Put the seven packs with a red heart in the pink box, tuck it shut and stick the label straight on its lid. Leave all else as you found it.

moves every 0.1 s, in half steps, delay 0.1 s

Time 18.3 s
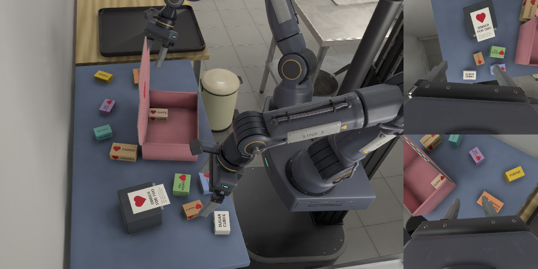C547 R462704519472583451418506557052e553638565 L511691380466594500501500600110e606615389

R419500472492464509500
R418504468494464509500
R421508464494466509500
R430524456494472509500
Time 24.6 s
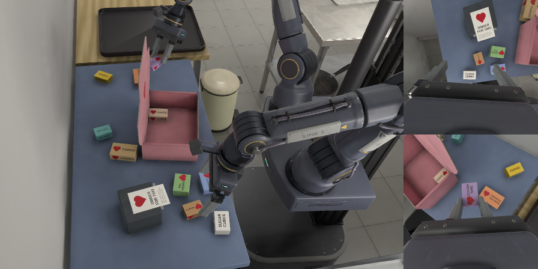C547 R476703523465583457426504568037e572626561 L511691380466594500501500600110e606615389

R566496481505534493500
R546498465505534493500
R530498452505536493500
R513498437505536493500
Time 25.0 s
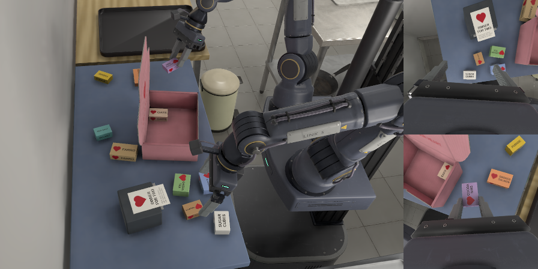C547 R489702517460587470447504585037e581618552 L511691380466594500501500600110e606615389

R499498423505536493500
R488500415503536492500
R481498410503536492500
R477500405505536495500
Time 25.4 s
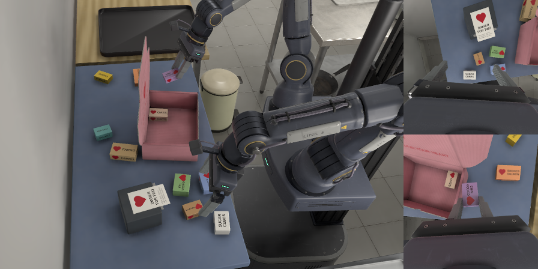C547 R488703503459589483468503595037e574619550 L511691380466594500501500600110e606615389

R479504407505536495500e409520452
R478526425503530494500
R472558447503522496500
R478574472
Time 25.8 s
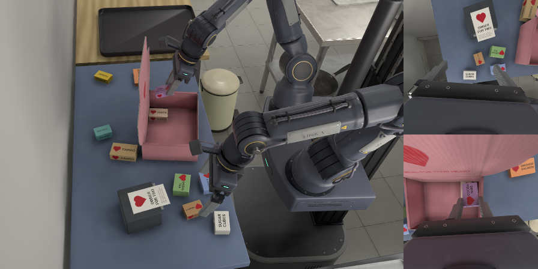C547 R483705484461592496492501600037e555623541 L511691380466594500501500600110e606615389

R491572490500504500500
R500556500
R502538500498500502508
R502520502
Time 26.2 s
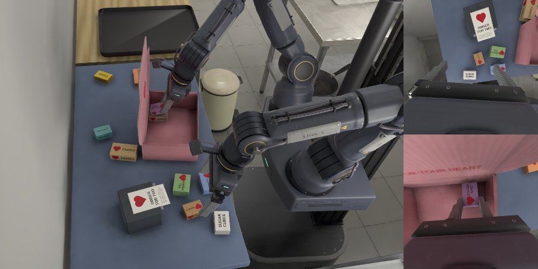C547 R479721480461592499498500600037e544628535 L511691380466594500501500600110e606615389

R504510503500500500500
R502502502
hold
hold
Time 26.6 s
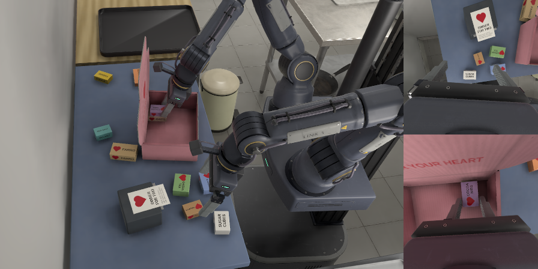C547 R480723481460592499497500600045e544628534 L511691380466594500501500600110e606615389

hold
hold
R502476500
R500452502
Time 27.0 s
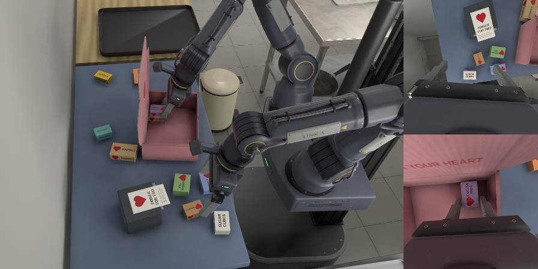C547 R480721481461592499498500600045e545628535 L511691380466594500501500600110e606615389

R499424508
R496414522500498498540
R487430553500494498540e534490540
R478460584500492498540
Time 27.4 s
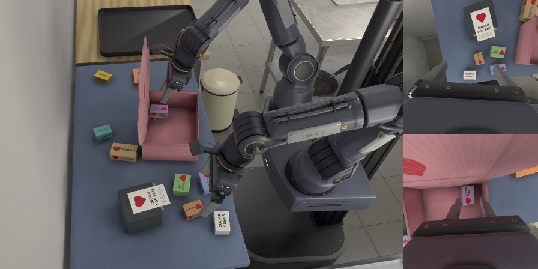C547 R478705486461592498495500600053e552624540 L511691380466594500501500600110e606615389

R471478603500490498540
R470486605500488498530
R472490605500490498500
R472490607500490498500
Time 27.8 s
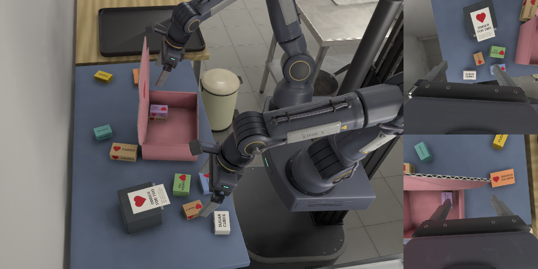C547 R473702505463593496489500599097e557624547 L511691380466594500501500600110e606615389

R473494603500488498500
R471500601500490498500
R466524580502492498500e481528531
R464548555502494498500
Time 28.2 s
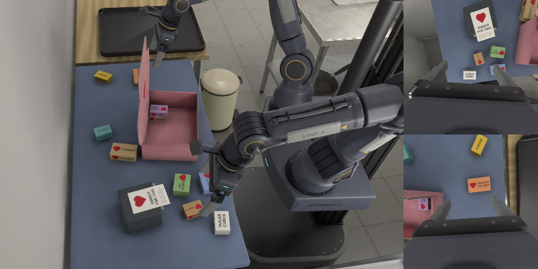C547 R467702527465593493482500598097e559627554 L511691380466594500501500600110e606615389

R471556528
R481544507
R492524499
hold
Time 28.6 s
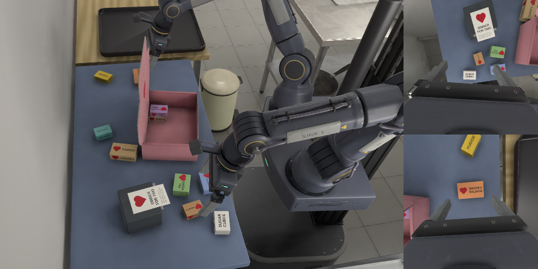C547 R461713532466594493479500598097e552633558 L511691380466594500501500600110e606615389

hold
hold
R496514497
R490534496
R483556495
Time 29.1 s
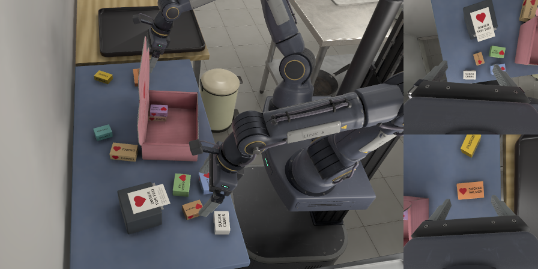C547 R460714532466594493480500598097e551634558 L511691380466594500501500600110e606615389

R479566494
R481560493
R488540496
R494518499
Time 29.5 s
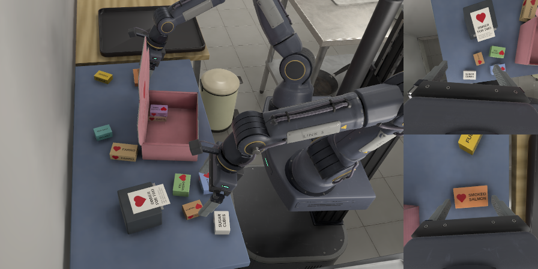C547 R456727530466594493480500598097e544640558 L511691380466594500501500600110e606615389

hold
hold
R502496500500498500497
hold
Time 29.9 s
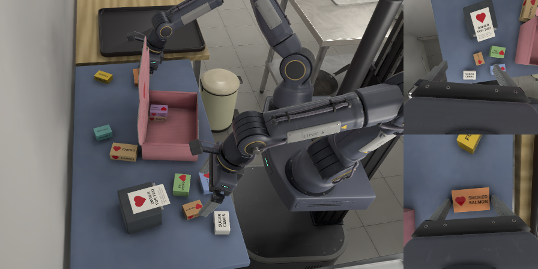C547 R455730530466594493479500598097e542641558 L511691380466594500501500600110e606615389

R502498500
hold
hold
R502498500500500500497
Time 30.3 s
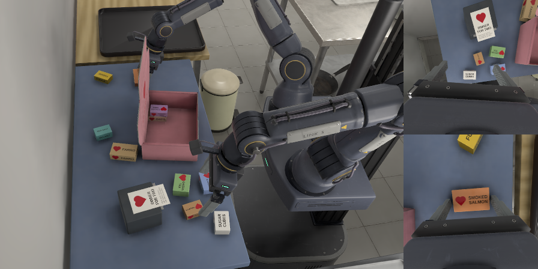C547 R455729530466594493479500598094e542641558 L511691380466594500501500600110e606615389

hold
R502498500500500500497
hold
R500498500500500500497
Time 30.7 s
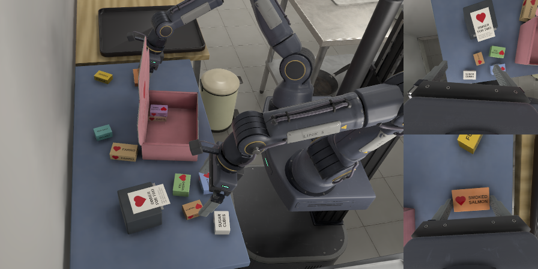C547 R455729530466594493479500598088e542641558 L511691380466594500501500600110e606615389

hold
R502500500500500500497
hold
hold
R502496498
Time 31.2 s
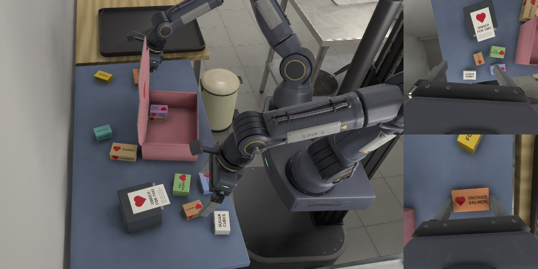C547 R455729530466594493479500598084e542641558 L511691380466594500501500600110e606615389

R507484497
R511464496
R520442491500500502500
R531426485
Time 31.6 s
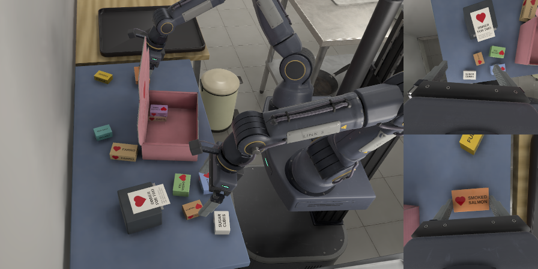C547 R457723529466594493479500598084e546637557 L511691380466594500501500600110e606615389

R538422480
R537426482e543468495
R531444485e533478499
R522462491
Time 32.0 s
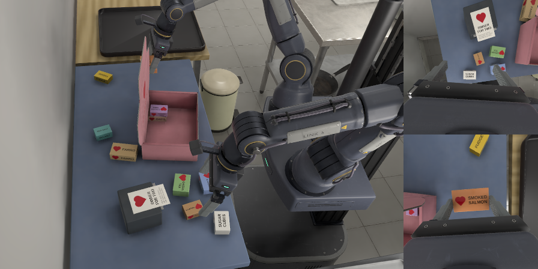C547 R465708526465594493479500598084e555630556 L511691380466594500501500600110e606615389

R513480496
hold
hold
hold
R511498482500502500500
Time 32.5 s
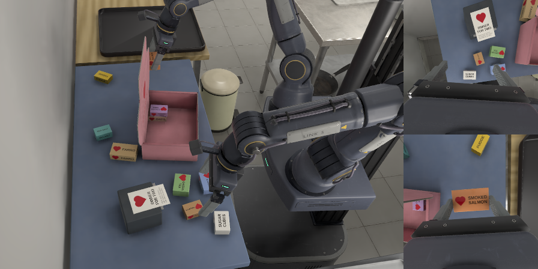C547 R466706525466594493479500598084e557629556 L511691380466594500501500600110e606615389

R523496461500504500500
R535494437500508500500
R543496422500510500500
R549496413500510500500
